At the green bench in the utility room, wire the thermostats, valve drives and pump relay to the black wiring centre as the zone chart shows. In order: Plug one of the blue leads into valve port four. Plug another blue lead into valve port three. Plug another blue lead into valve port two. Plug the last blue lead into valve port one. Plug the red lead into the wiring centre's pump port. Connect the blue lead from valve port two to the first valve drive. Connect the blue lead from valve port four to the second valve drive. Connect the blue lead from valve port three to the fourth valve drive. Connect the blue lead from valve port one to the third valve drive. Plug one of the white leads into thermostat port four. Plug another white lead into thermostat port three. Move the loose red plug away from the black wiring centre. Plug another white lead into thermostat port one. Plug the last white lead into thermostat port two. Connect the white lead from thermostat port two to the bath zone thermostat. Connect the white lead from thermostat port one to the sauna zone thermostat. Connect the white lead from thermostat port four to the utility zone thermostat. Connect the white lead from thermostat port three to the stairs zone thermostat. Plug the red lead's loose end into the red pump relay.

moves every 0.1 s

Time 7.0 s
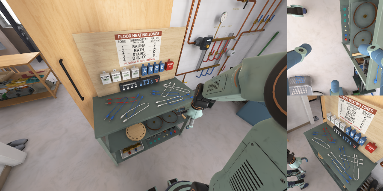C542 R568625340503599517523483596095t500444647i548528647m452528647e547509265

R500500500
R500500500500500499500
R500500500
hold
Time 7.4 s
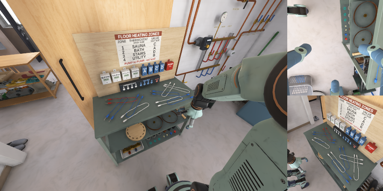C542 R568625340504598517523483596095t500444647i548528647m452528647e546509265

B501500500
B507497503
B520493509
B534488515
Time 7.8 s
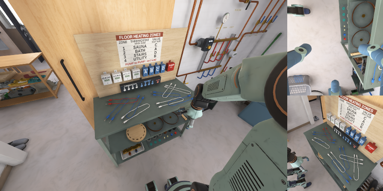C541 R568624341504598517523482596095t500444647i548528647m452528647e546509264

B546484519
B552482522
B555482524
B555482524
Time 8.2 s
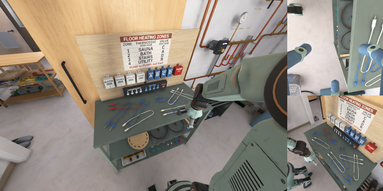C542 R568625340504598517523483596095t500444647i548528647m452528647e546509265

B549484521
B540486517
B527490512
B513496506
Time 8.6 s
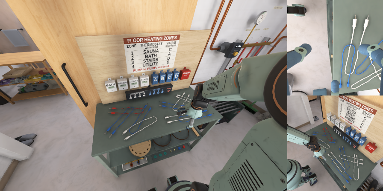C542 R568625340504599516523483596095t500444647i548528647m452528647e546509263

hold
hold
hold
hold
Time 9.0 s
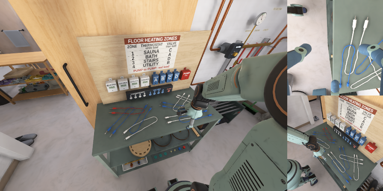C542 R568625340504598517523483596095t500444647i548528647m452528647e546509265

hold
hold
hold
R499503507501495500500t500508500i493496500m507496500
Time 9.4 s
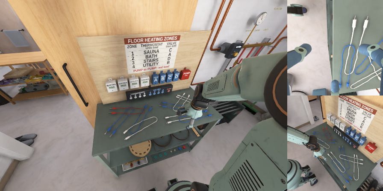C542 R568625340504598517522482596095t500444647i548528647m452528647e546509265

R497506516502490500500t500512500i490494499m510494500
R495510527503483500500t500511499i490494498m510494499
R493512537504476500500t500511493i490494492m510494493
R492515544505472501500t500511490i488493487m510494489
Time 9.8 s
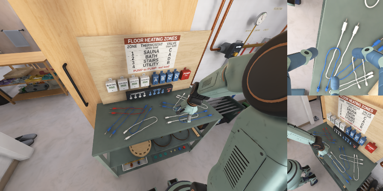C542 R565629354499598522494478597065t500459643i534520642m465520643e549511274

R491516547506470501500t500512487i489494488m511494487
R491517549506469502500t500511492i490494493m510495492
R491517549506469502500t500507495i491495498m510495496
R491517549506469503500t500504499i495497500m508495499
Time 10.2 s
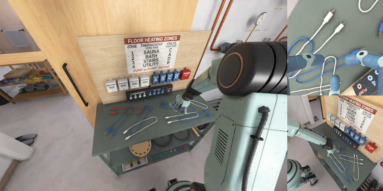C542 R562636372487596525457472586040t500471633i523514633m476514633e553519293

R490516550506468504500t500503500i496497500
R491516550505469505500t500505500
R491518550504469505500t500496501i497498499m502499499
R490523550504470505500t500502497i492496496m507496496
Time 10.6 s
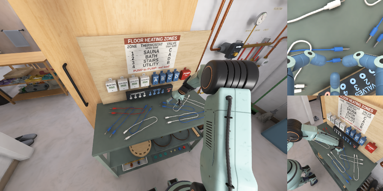C542 R557643393471593520425464555031t500475633i520511633m481511633e558535312

R490527548504471505500t500502499i498499499m502499499
R492531540503476505500t500508497i495497497m505497497
R494534531502481504500t500503501i504502502m496502502
R495529523502486503500
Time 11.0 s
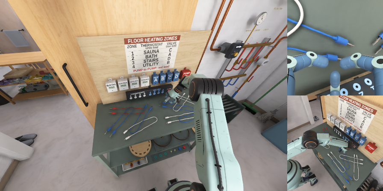C542 R553658412459591509412458521023t500478632i516509631m484509631e562560329

R497520515502491502500
R499510507501496501500m498501501
hold
hold
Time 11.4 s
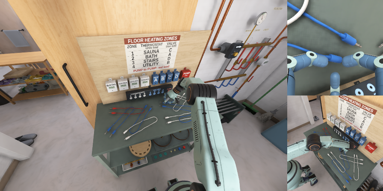C542 R552662415457590507411456515028t500478633i519511632m481511632e563569333

hold
Rt500507503
Rt500508506
Rt500514498
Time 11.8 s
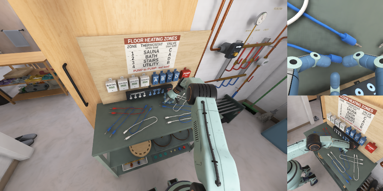C542 R553661414457590507411456515024t500484637i519511632m481511632e563569333

Rt500520490
Rt500520489
Rt500518487
Rt500517486
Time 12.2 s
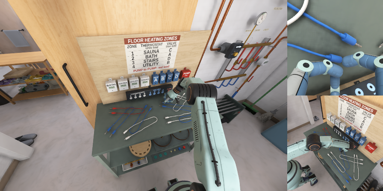C542 R553661414457590507411456515018t500508623i519511632m481511632e563569333

Rt500515484
Rt500514484
Rt500512485
hold
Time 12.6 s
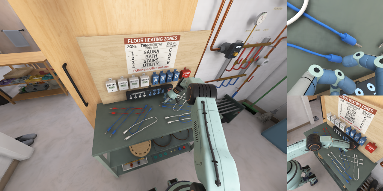C542 R553661414457590507411456515030t500525603i519511632m481511632e563569333

hold
R499506501500501500500
R499512502500503500500t500501500
R500513501500503500500t500501501
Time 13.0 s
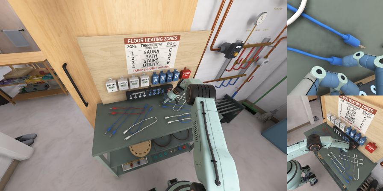C542 R552665415457590508412456518032t500528601i519511632m481511632e563570333

R500511500t500501502
R500511500
R500510500t500500501
hold
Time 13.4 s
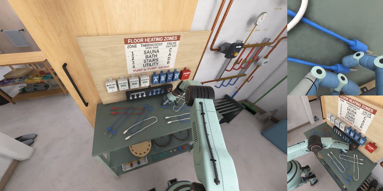C542 R552669415457590509412456518032t500529602i519511632m481511632e563573334

R500501500
R500501500
hold
hold
R500500500
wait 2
Ri493496502m507496502
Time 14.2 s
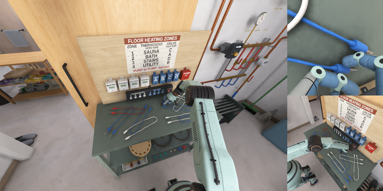C542 R552669415457590509412456518032t500528602i519511632m481511632e563573334

Ri492496500
R500500500i493496501
Ri492495499m509494497
Ri492495498m509493496
